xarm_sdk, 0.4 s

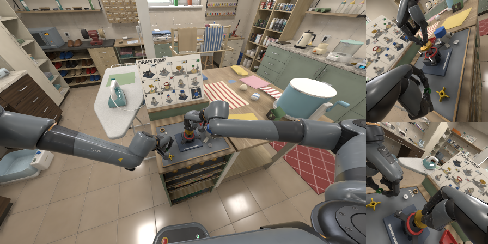R 553 -91 136, 8 7 -99, 77 63 11, 0, tips 17 38 123, 24 53 125, 6 51 125, -13 41 60. L 477 40 66, 0 0 -100, -88 48 1, 4, tips 18 -33 107, 25 -61 109, 6 -46 63, -14 -43 56. Base. Head -6 46. Camera 131 -9 619, 70 -8 -71, -11 -99 0
right.set_servo_cartesian([553.1, -91.1, 135.9, 173.9, -0.1, 129.2])
right.set_gripper_position(0)
right.move_thumb(16.8, 37.7, 123.2)
right.move_index(24.0, 53.2, 124.6)
right.move_middle(5.6, 51.1, 124.8)
right.move_ring(-13.3, 41.3, 59.9)
left.set_servo_cartesian([476.5, 40.2, 66.4, 179.7, 0.1, -118.8])
left.set_gripper_position(34)
left.move_thumb(17.7, -32.7, 106.9)
left.move_index(25.2, -60.6, 108.5)
left.move_middle(5.6, -45.5, 63.3)
left.move_ring(-13.6, -42.9, 56.2)
base.move(0.0, 0.0, 0.0)
head.move(-6.4, 45.5)

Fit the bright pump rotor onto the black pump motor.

right.set_servo_cartesian([553.4, -91.3, 131.9, 173.9, -0.1, 129.2])
right.set_gripper_position(3)
right.move_thumb(17.0, 42.6, 121.8)
right.move_index(24.0, 50.5, 123.6)
right.move_middle(5.6, 48.7, 122.8)
right.move_ring(-13.2, 41.4, 59.8)
left.set_servo_cartesian([476.4, 40.2, 66.5, 179.7, 0.1, -118.8])
left.set_gripper_position(0)
left.move_thumb(18.7, -37.3, 105.3)
left.move_index(25.2, -55.9, 106.3)
left.move_middle(5.6, -45.5, 63.2)
left.move_ring(-13.5, -42.9, 56.1)
head.move(-6.5, 45.5)
